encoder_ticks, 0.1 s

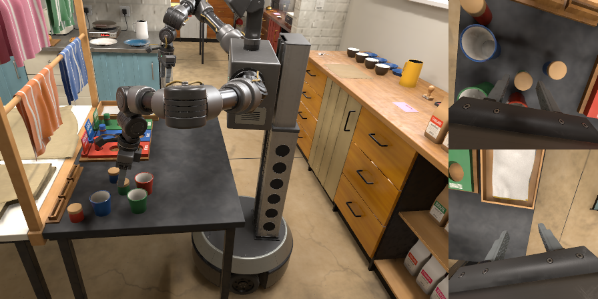R joints 129 40 -114 129 -72 18 -33, 441 -262 167, 10 1 -99, 49 -87 4, 61. L joints 122 62 -128 119 -68 -4 -29, 476 433 65, 24 3 -97, 13 -99 0, 56. Torso joints 626. Base. Camera 171 1295 722, -3 -85 -52, -100 0 5
3513,2502,749,3513,1227,2254,1674,61,3437,2755,587,3407,1273,2000,1720,56,626,0,0,2048

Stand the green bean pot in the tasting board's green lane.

3515,2502,749,3513,1227,2256,1674,61,3394,2762,610,3405,1278,1975,1715,56,625,0,0,2048
